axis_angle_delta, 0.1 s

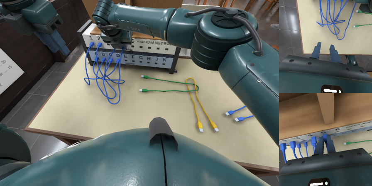R 597 157 162, 59 -2 -81, -2 -100 1, 13. L 388 291 264, 18 -3 -98, -19 -98 0, 30. Base. Head 8 52. Camera 102 10 463, 61 9 -79, 14 -99 0

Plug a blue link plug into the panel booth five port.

right position: 0.3 0.0 -0.1; rotation: 0.14 -0.99 -0.08 0.8; gripper: 0.0
left position: 0.1 0.0 -0.1; rotation: -0.13 0.99 0.05 0.1
base: 0.0 0.0 0.0
